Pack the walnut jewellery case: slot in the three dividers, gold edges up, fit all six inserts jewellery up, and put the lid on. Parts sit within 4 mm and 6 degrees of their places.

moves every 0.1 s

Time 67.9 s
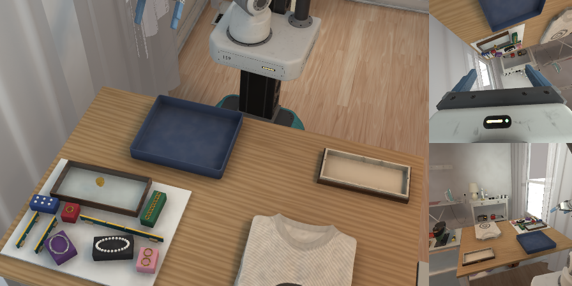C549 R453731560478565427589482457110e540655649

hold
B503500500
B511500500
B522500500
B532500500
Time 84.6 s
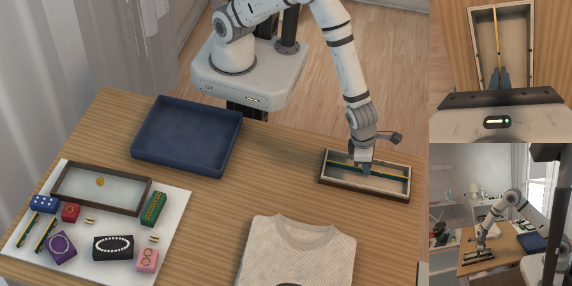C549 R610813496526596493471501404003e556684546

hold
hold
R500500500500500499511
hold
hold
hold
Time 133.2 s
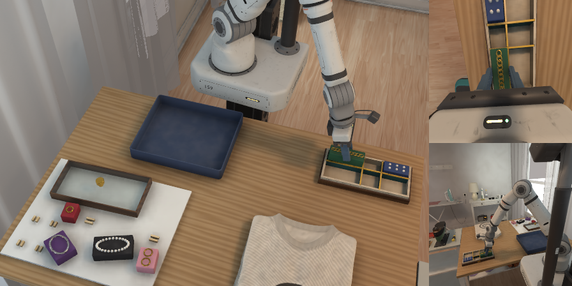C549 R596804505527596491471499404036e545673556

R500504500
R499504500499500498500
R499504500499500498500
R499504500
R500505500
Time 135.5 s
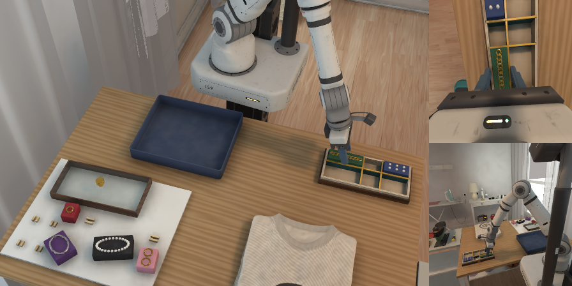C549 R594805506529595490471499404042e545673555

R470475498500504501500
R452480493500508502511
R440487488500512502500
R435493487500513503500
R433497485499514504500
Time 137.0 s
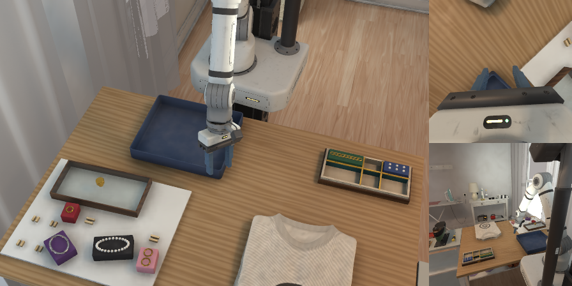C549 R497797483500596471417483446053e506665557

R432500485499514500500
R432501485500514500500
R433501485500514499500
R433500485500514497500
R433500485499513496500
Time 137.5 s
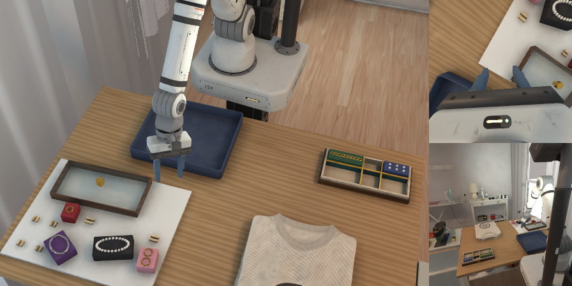C549 R462797475496596471406487468053e491671551

R434500485499513496500
R435500485499513496500
R435499485499513495500
R435499485498513495500
R435499485497513496500
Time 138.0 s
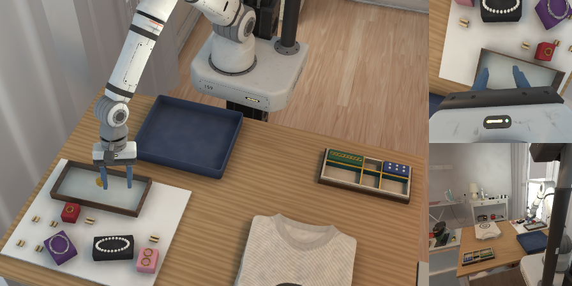C549 R428797467498595470400496491053e473681546

R436499485497513497500
R439499486497512497500
R446500487497511498500
R460500491498509499500
R475499494499506500500
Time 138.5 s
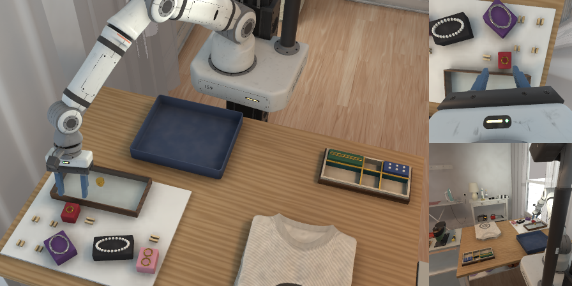C549 R401797460497594467401500511053e457695542

R488499497
R496499499
hold
hold
R500512494499503500494
R499523489499505500500
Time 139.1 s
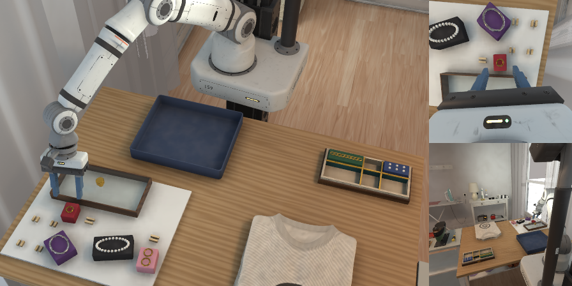C549 R399798459495594466401500513053e456698541

R499529488500504500500
R498523490500502500500
R499514495
R499506498500500500484
hold
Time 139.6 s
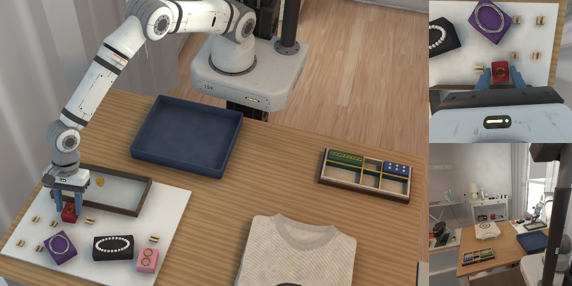C549 R398809454494594466401500517039e454705536

hold
hold
R500497500
R501487500500500500494
R502473501
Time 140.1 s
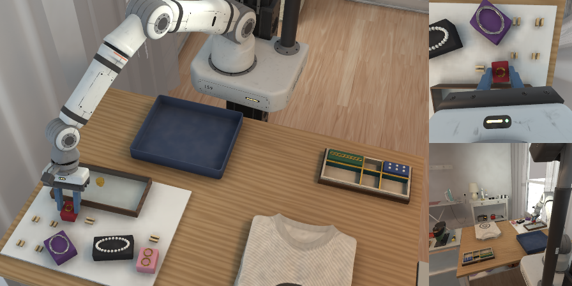C549 R399805454494594466401500517036e454704537

R511458503500498501500
R523452505501496501500
R543464508502492501500
R559483511503489501500
R566496513503488502500
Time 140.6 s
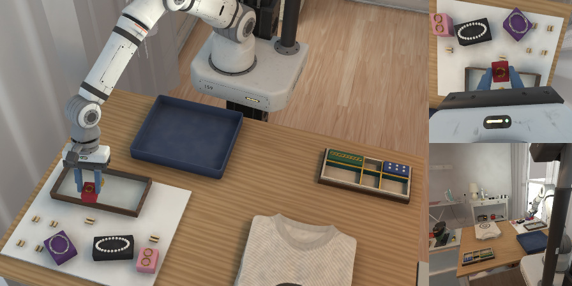C549 R418789458496595468400497505036e466687543

R568499514503487502500
R568500514502487503500
R567500513502487503500
R567500513502487503500
R567501513502487503500
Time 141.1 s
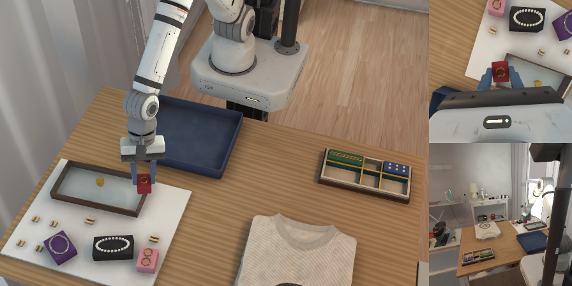C549 R450789465497596471402492483036e484674549

R568501513501488503500
R568500513500488502500
R567500512500487501500
R567500512501487501500
R568500512501487501500
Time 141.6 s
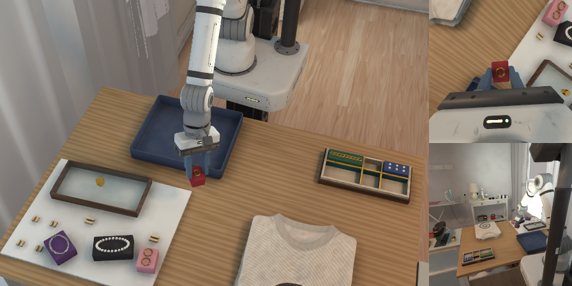C549 R489789473500596471410487459036e500667555

R568500513500487500500
R568500513500487499500
R568499512501486498500
R569500512501486498500
R569500513501486497500
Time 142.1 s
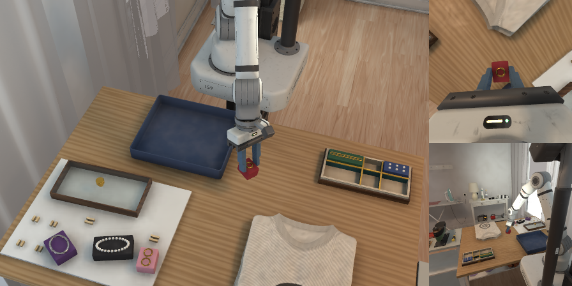C549 R525789481507596473422489439036e513664560

R569500513501487496500
R569499513502487496500
R570499513502486496500
R570499512502486496500
R570499512502486496500
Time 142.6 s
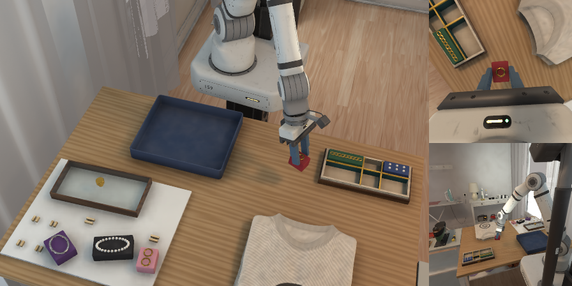C549 R561789488519596479439495421036e525664561

R569499513502486496500
R569500513502486496500
R570499512501487496500
R570499512501487496500
R568500512500487496500
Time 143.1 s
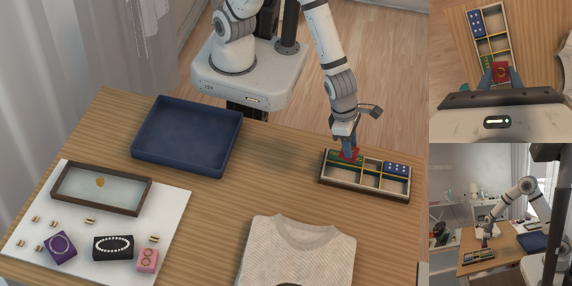C549 R597789496528595487460499409036e539668560

R561510511500488497500
R551519508499490497500
R532524504499494498500
R514522501
R503513500
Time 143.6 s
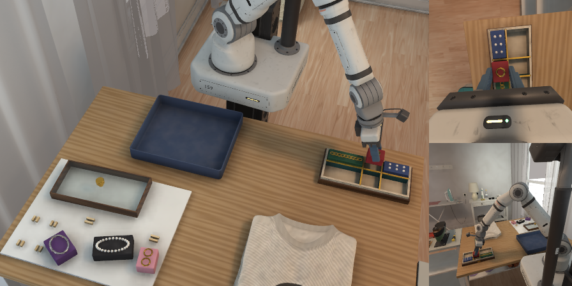C549 R615799500532594490471499404036e552676555

R501504499500500499500
R500500499
hold
hold
R500502500501500501500
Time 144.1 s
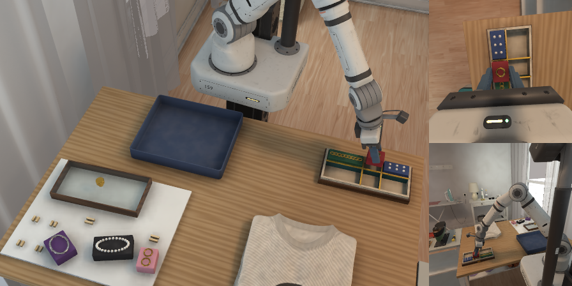C549 R615799500533594490471500404036e552676555

R500505501501500503500
R501506500501500503500
R501505500501500503500
R500504499501500503500
R500505500501500503500
